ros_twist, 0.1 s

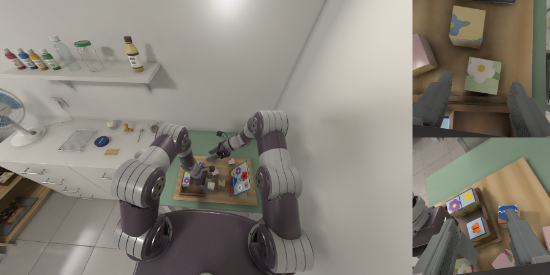R 467 21 196, -7 74 -67, 95 -16 -28, 57. L 353 23 74, -5 -45 -89, -99 10 0, 66. Base. Camera 21 7 874, 65 5 -76, 8 -100 0

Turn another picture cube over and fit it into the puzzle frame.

right_twist: {linear: {x: 0.000, y: 0.000, z: 0.000}, angular: {x: 0.00, y: 0.00, z: 0.00}}
right_gripper: {position: 0.057}
left_twist: {linear: {x: 0.002, y: -0.035, z: -0.067}, angular: {x: 0.00, y: 0.00, z: 0.00}}
left_gripper: {position: 0.066}
cmd_vel: {linear: {x: 0.000, y: 0.000}, angular: {z: 0.00}}
